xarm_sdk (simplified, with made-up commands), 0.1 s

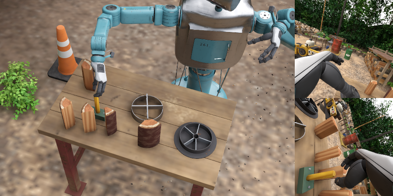R 572 -562 979, 30 -30 -90, 89 42 16, 38, tips 15 20 124, 21 73 125, 4 73 125. L 465 138 1208, 31 -82 -49, -95 -29 -11, 96, tips 15 12 123, 21 -106 124, 4 -106 125. Base. Camera 1703 -277 2391, -62 -2 -79, -7 100 3
right.set_servo_cartesian([571.7, -562.4, 978.6, 170.1, 23.6, 111.3])
right.set_gripper_position(336)
right.move_thumb(15.3, 20.4, 124.1)
right.move_index(21.1, 73.4, 125.2)
right.move_middle(4.1, 73.4, 125.1)
left.set_servo_cartesian([464.8, 137.6, 1208.0, -167.7, -59.9, -83.7])
left.set_gripper_position(850)
left.move_thumb(15.1, 11.9, 123.1)
left.move_index(21.2, -105.6, 124.3)
left.move_middle(4.1, -106.1, 125.3)
base.move(0.0, 0.0, 0.0)

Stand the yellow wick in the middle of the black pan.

right.set_servo_cartesian([570.8, -562.8, 972.6, 170.1, 23.6, 110.8])
right.move_thumb(15.4, 20.1, 124.1)
right.move_index(21.1, 74.0, 125.5)
right.move_middle(4.2, 73.6, 125.2)
left.set_servo_cartesian([465.0, 137.6, 1207.9, -167.7, -59.9, -83.6])
